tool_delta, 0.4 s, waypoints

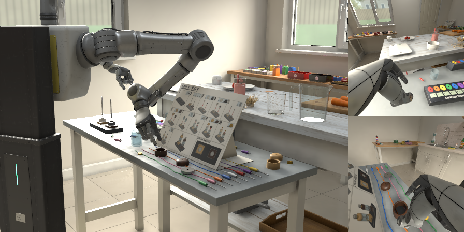R -71 464 1655, 48 87 -13, -25 0 -97, 41, tips 12 11 134, 16 89 135, 7 47 80, -11 43 71. L -255 337 2274, 31 87 -40, -79 0 -61, 16, tips 15 -28 134, 16 -74 136, 6 -47 80, -11 -43 71. Base. Camera 529, 0 22 98, 100 0 0

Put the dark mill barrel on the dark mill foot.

R491502543500500500499t500500500i500500500m500500500r500500500 L500500500500500500499t500500500i500500500m500500500r500500500 B500500500
